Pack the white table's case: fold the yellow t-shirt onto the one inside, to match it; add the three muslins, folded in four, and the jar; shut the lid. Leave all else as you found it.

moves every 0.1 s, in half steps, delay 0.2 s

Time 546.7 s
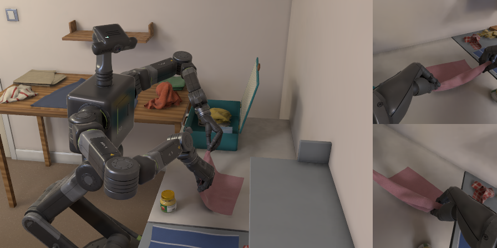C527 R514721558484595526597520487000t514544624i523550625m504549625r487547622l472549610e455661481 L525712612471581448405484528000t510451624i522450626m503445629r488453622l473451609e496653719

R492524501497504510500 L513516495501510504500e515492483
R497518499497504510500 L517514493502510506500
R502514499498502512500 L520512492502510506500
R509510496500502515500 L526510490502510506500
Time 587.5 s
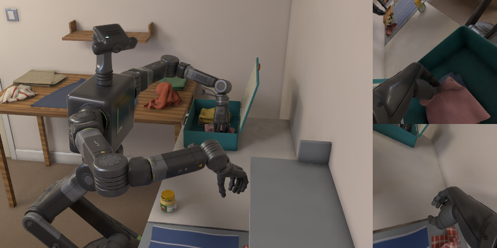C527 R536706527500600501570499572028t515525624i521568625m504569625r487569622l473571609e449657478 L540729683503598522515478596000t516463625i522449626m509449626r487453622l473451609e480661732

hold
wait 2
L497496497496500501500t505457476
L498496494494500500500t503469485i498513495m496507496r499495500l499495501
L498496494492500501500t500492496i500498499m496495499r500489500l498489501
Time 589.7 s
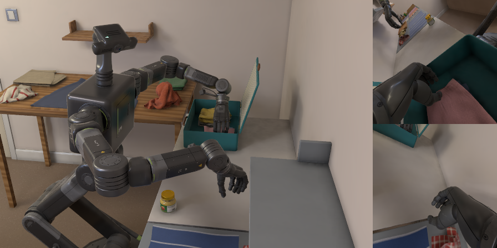C527 R536706527500600501570499572028t515525624i521568625m504569625r487569622l473571609e449657478 L539727677500600503516497599028t515475624i521432625m504432625r487431622l473429609e479662732

L498456490
L497446493
L497432493e495482504
L497428493e500482500
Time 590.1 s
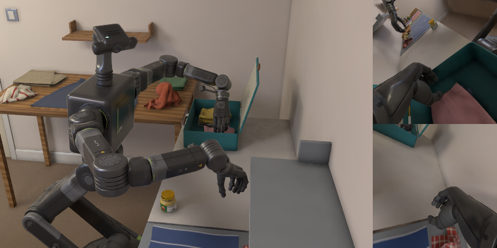C527 R536706527500600501570499572028t515525624i521568625m504569625r487569622l473571609e449657478 L539720675500600500516500599029t515475624i521432625m504431625r487431622l473429609e478661732

L496448495e500488500
L497476499
hold
hold
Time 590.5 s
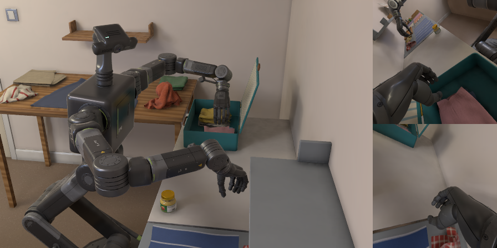C527 R536705527500600501570499572028t515525624i521568625m504569625r487569622l473571609e449657478 L538709674500600500516500599029t515475624i521432625m504431625r487431622l473429609e478658733

hold
L486488465t500506500i500493500m500494500r500494500l500493500
L472478431t500512500i500488500m500488500r500488500l500491500
L463472409t500516500i500484500m500484500r501487500l500484500
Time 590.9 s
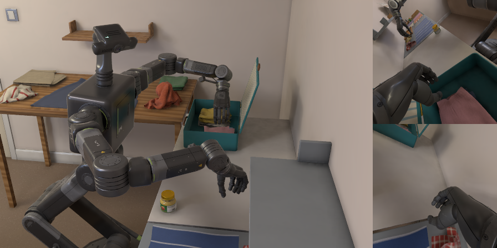C527 R536706527500600501570499572028t515525624i521568625m504569625r487569622l473571609e449657478 L538709674500600500516500599029t515475624i521431625m504431625r487430622l473429609e478658733

L463474409t500517500i500483500m500483500r500485500l500483498
L463478407t500515500i500486500m500486500r500485500l500486497
L462482405t500509500l500493498e529488482
L459490404e534486478
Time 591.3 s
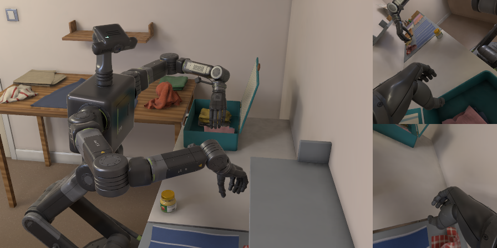C527 R536706527500600501570499572028t515525624i521568625m504569625r487569622l473571609e449657478 L532704657500600501516499599068t515494624i521411626m504411625r487413622l472409608e481657731

L456494401
L453500400
L452500397
L448502394
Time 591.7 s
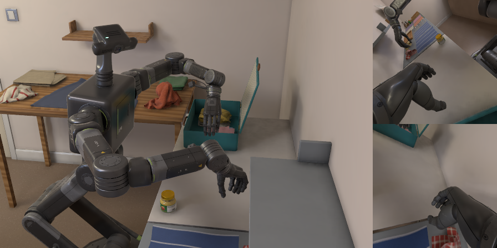C527 R536706527500600501570499572028t515525624i521568625m504569625r487569622l473571609e449657478 L524703638500600501516499599080t515501624i521406625m504406625r487405622l472404607e488655726

L446502392e558486442
L446502392e560480430
L447502394e560482424
L448502398e557484417
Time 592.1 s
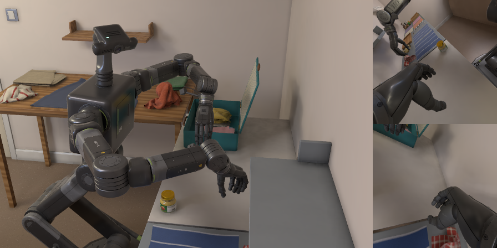C527 R536706527500600501570499572028t515525624i521568625m504569625r487569622l473571609e449657478 L515703617500600501516499599080t515501624i521406625m504406625r487405622l472404607e499654716

L449506400e554484409
L454504407e547486408
L454506413e539486411
L456504418
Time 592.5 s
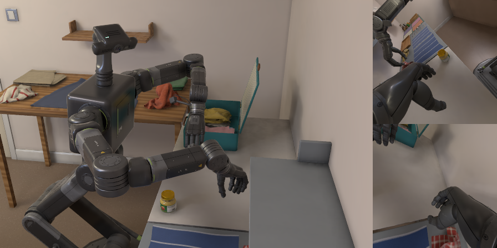C527 R536706526500600501570499572028t515525624i521568625m504569625r487569622l473571609e449657478 L505704597500600501516499599080t515501624i521406625m504406625r487405622l472404607e510650700

L460504423
L462506427
L464508433
L465508434e512496422
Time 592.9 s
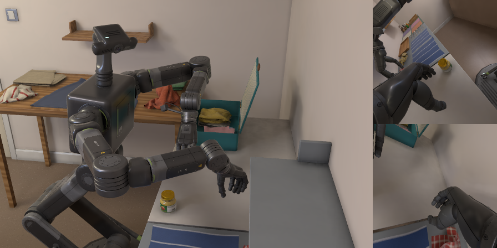C527 R536706526500600501570499572028t515525624i521568625m504569625r487569622l473571609e449657478 L497706581500600501516499599080t515501624i521406625m504406625r487405622l472404607e517647682

L466508438e508494428
L469508444
L471508449
L481506469
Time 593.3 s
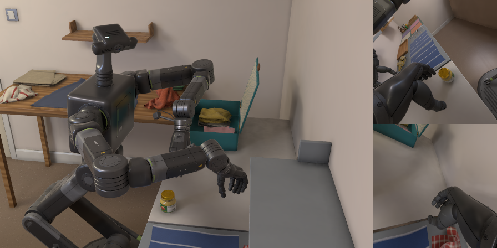C527 R536706526500600501570499572028t515525624i521568625m504569625r487569622l473571609e449657478 L490708567500600501516499599080t515501624i521406625m504406625r487405622l472404607e520647666

hold
L498498501
hold
hold
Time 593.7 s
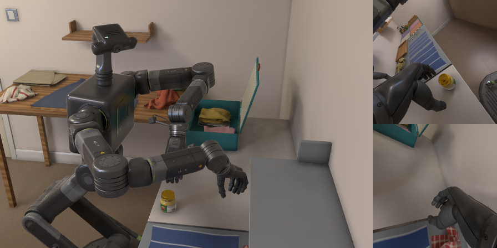C527 R536706526500600501570499572028t515525624i521568625m504569625r487569622l473571609e449656478 L487709562500600501516499599080t515501624i521406625m504406625r487405622l472404607e520647657

hold
L499498503
L500498504
hold
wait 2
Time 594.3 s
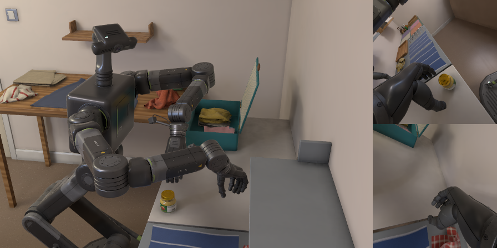C527 R536706526500600501570499572028t515525624i521568625m504569625r487569622l473571609e449656478 L487709562500600501516499599080t515501624i521406625m504406625r487405622l472404607e520648657

L490510485
L482520466
L479528459
L483528464
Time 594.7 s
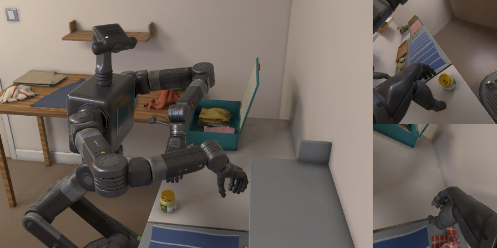C527 R536706526500600501570499572028t515525624i521568625m504569625r487569622l473571609e449656478 L487709561500600500516499599080t515501624i521406625m504406625r487405622l472404607e520648657

L487530477
L490530487
L495534493
L497536497e500520489
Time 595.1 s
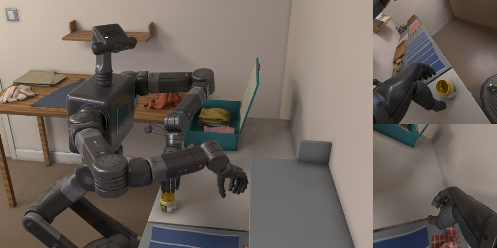C527 R536706526500600501570499572028t515525624i521568625m504569625r487569622l473571609e449656478 L484716553500600501516499599080t515501624i521406625m504406625r487405622l472404607e519652648

L497536499e501518491
L498534501
L498532501
L499530503
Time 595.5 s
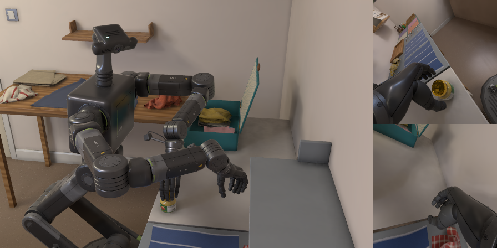C527 R536706526500600501570499572028t515525624i521568625m504569625r487569622l473571609e449657478 L483723552500600501516499599080t515501624i521406625m504406625r487405622l472404607e519656645

L499530503
L499530503
L499530503
L497528503
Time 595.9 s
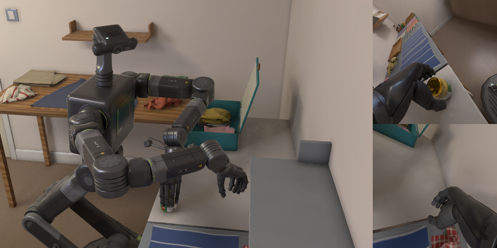C527 R536705526500600501570499572028t515525624i521568625m504569625r487569622l473571609e449657478 L483729552500600501516499599080t515501624i521406625m504406625r487405622l472404607e519661645

L499518503
hold
hold
hold
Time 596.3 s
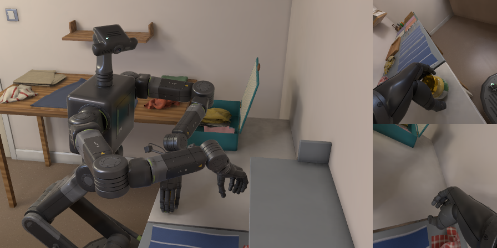C527 R536706526500600501570499572028t515525624i521568625m504569625r487569622l473571609e449657478 L483735552500600501516499599080t515501624i521406625m504406625r487405622l472404607e519665645

Lt500494500i500505500m500505500r500504500l500504502
hold
Lt500494500i500505500m500505500r500504500l500504501
Lt500494500i500505500m500505500r500504500l500504501
Lt500495500i500505500m500505500r500504500l500507501
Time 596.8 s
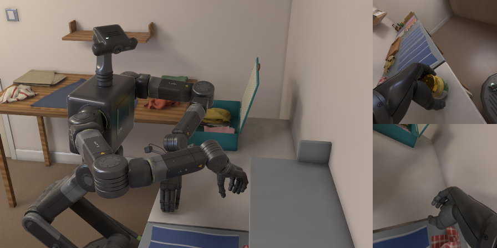C527 R536706526500600501570499572028t515525624i521568625m504569625r487569622l473571609e449657478 L483735552500600501516499599070t515496624i521410625m504410625r487409622l472408608e519665645

Lt500495500i500505500m500505500r500504500l500507501
Lt500495500i500505500m500505500r500505500l500506500
Lt500495500i500505500m500505500r500505500l500504500
Lt500496500i500505500m500505500r500505500l500504500
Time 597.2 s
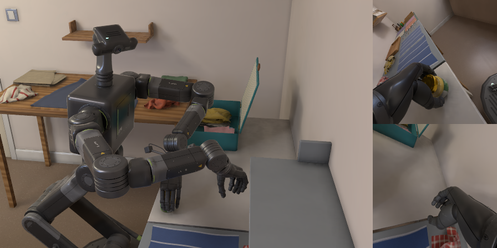C527 R536706526500600501570499572028t515525624i521568625m504569625r487569622l473571609e449657478 L483735552500600501516499599058t515490624i521417625m504416625r487413622l472416609e519665645

Lt500495500i500503500m500501500r500507500
Lt501480497i500509499m500504499
Lt502467493i499515498m500507498
Lt503465491i499518497m500510498
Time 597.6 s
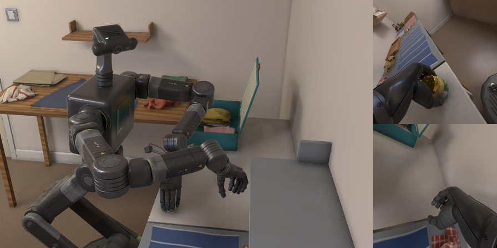C527 R536706526500600501570499572028t515525624i521568625m504569625r487569622l473571609e449657478 L483735552500600501516499599054t515488624i521419625m504419625r487421622l472421609e519665645

Lt503465490i499521496m501513497r500502500l500501500
Lr500503500l500503500
Li499522496
hold
hold
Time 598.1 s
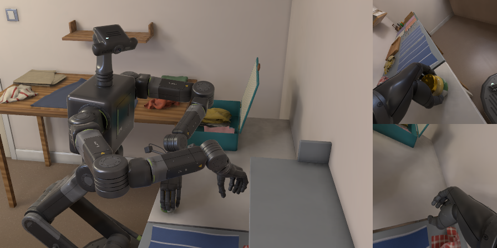C527 R536706526500600501570499572028t515525624i521568625m504569625r487569622l473571609e449657478 L483735552500600501516499599050t515484624i521419625m504418625r487425622l472423609e519665645

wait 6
L498488501
L498478501
L498470501
L499472503
L499470503
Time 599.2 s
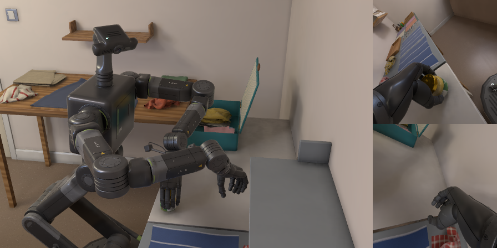C527 R536706526500600501570499572028t515525624i521568625m504569625r487569622l473571609e449657478 L483733552500600501516499599050t516484624i521419625m504418625r487425622l472424609e519664645

L497472503e500478500
L497480503e500482500
L499490503
hold
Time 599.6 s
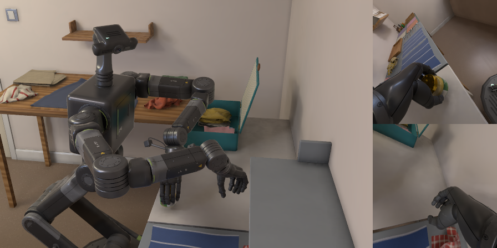C527 R536706526500600501570499572028t515525624i521568625m504569625r487569622l473571609e449657478 L483728552500600501516499599050t516484624i521419625m504418625r487425622l472424609e519660645

hold
hold
L502476514
L504456526
L509442537t501466490
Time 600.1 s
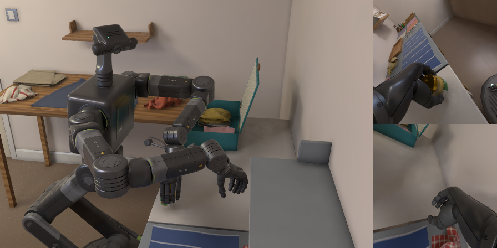C527 R536706526500600501570499572028t515525624i521568625m504569625r487569622l473571609e449657478 L483728552500600501516499599050t516484624i521419625m504418625r487425622l472424609e519659645

L508446542
L510450546
L511456548r500504499
L512462551e498470555
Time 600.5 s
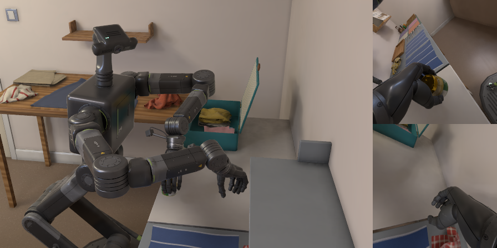C527 R536706526500600501570499572028t515525624i521568625m504569625r487569622l473571609e449657478 L485719558500600500516500599050t515484624i521419625m504418625r487425622l472424609e520653652

L512468556e497472562
L512472562
L512476566
L515476574
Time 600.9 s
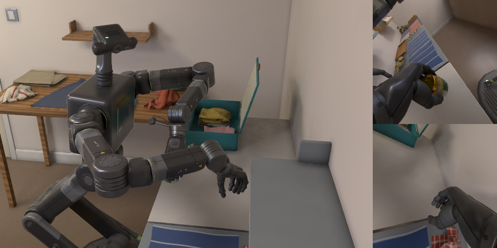C527 R536705526500600501570499572028t515525624i521568625m504569625r487569622l473571609e449656478 L487711568500600500516500599050t515484624i521419625m504418625r487426622l472424609e520648663

L517476579
L517478586
L517480590e468494602
L518480592e460498604
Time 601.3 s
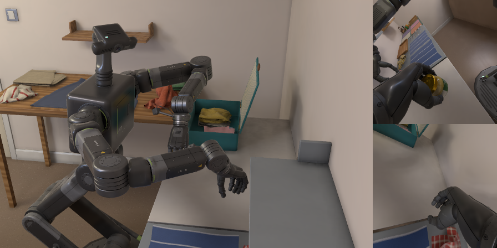C527 R536706526500600501570499572028t515525624i521568625m504569625r487569622l473571609e449656478 L490707581500600500516500599050t515484624i521419625m504418625r487426622l472424609e517646679

L520482593t503465490r501502500e452504601
L519484596e444510602
L519486596e437516601
L519486594e433516590
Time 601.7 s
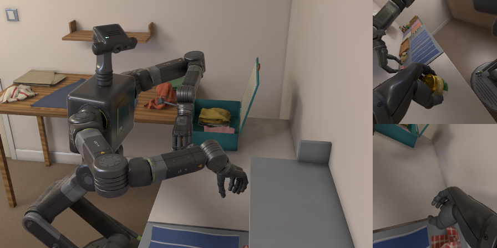C527 R536706526500600501570499572028t515525624i521568625m504569625r487569622l473571609e449657478 L494704599500600500516500599050t515484624i521419625m504418625r487426622l472424609e510646699

L518490592e429520585
L516494588e427520577
L517494584e429520565
L516494582e427516560
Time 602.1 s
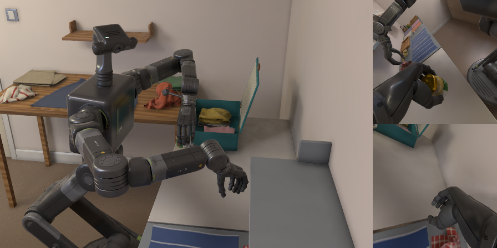C527 R536706527500600501570499572028t515525624i521568625m504569625r487569622l473571609e449657478 L498702617500600500516500599050t515484624i521419625m504418625r488426622l472424609e497649718

L516496582e427516553
L516496582
L516500582
L515498580
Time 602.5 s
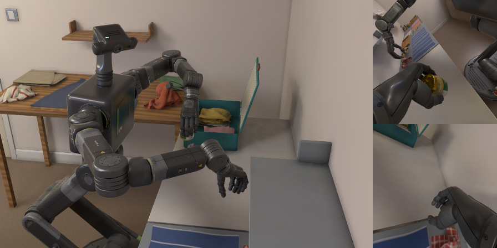C527 R536705526500600501570499572028t515525624i521568625m504569625r487569622l473571609e449656478 L502701634500600500516500599050t515484624i521419625m504418625r488426622l472424609e482653730

L515496580
L514496578
L514496578
L514498576
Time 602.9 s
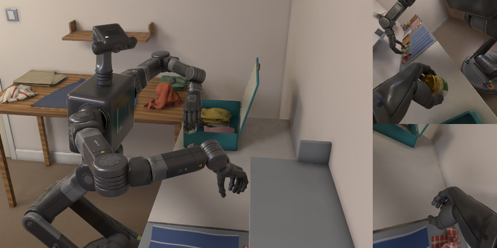C527 R536706527500600501570499572028t515525624i521568625m504569625r487569622l473571609e449657478 L505701650500600500516500599050t515484624i521419625m504418625r488426622l472424609e469656737

L514496572
L512498568
L510498563
L508498557e474510506
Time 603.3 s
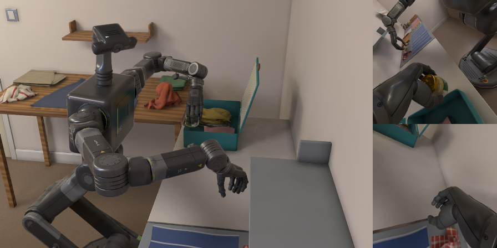C527 R536705527500600501570499572028t515525624i521568625m504569625r487569622l473571609e449657478 L508701665500600500516500599050t515484624i521419625m504418625r488426622l472424609e459658740

L508498553e480510504
L507502549e483508505
L507506545e484504504
L506516541e486502503
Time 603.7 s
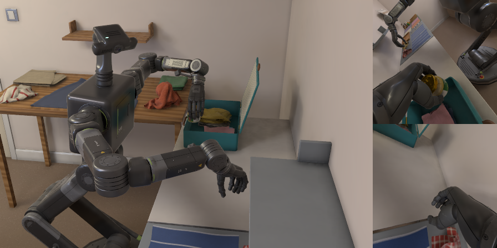C527 R536706527500600501570499572028t515525624i521568625m504569625r487569622l473571609e449657478 L510702677500600500516500599050t515484624i521419625m504418625r488426622l472424609e453660741

L504522537e489502504
L505526533e491502504
L503526529e493502503
L503518518e496502501
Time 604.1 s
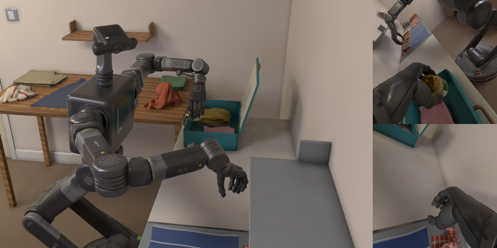C527 R536705527500600501570499572028t515525624i521568625m504569625r487569622l473571609e449657478 L511705686500600500516500599050t515484624i521419625m504418625r488426622l472424609e450660742

hold
hold
hold
hold
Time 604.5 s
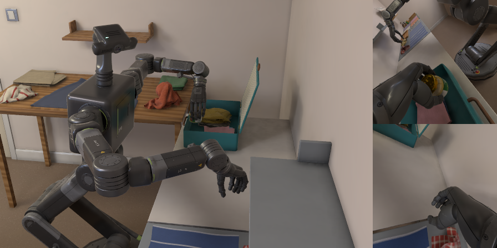C527 R536705527500600501570499572028t515525624i521568625m504569625r487569622l473571609e449657478 L512709690500600500516500599050t515484624i521419625m504418625r488426622l472424609e449661742

Lt504465490r500502499
L499496496
L498496494
hold
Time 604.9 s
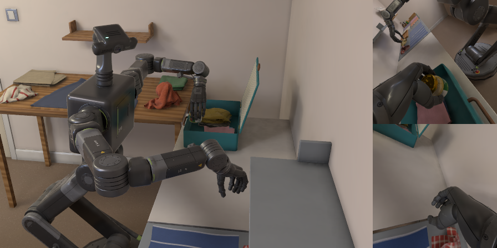C527 R536705527500600501570499572028t515525624i521568625m504569625r487569622l473571609e449657478 L512709690500600500516500599050t516484624i521419625m504418625r488426622l472424609e449661742

hold
hold
L499516498
L499536498
L500552500t501465490r500502500
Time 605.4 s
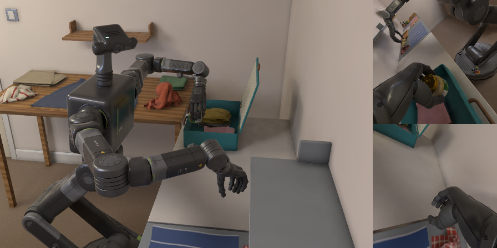C527 R536705527500600501570499572028t515525624i521568625m504569625r487569622l473571609e449657478 L512709689500600500516500599050t516484624i521419625m504418625r488427621l472424609e449661742

L500552500
L500552500
L499548498
L499544498
